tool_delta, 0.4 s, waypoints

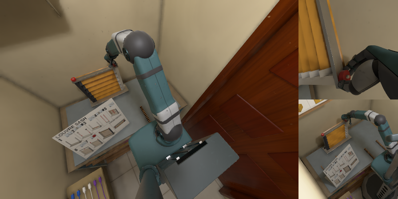R -285 551 663, 17 94 30, -86 -1 50, 23, tips 15 28 124, 20 66 126, 4 65 126. Base. Camera 1695, 0 86 51, 100 0 0

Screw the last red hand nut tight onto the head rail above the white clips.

R498500500507520524485t504524492i500481494m500491496 B500500500
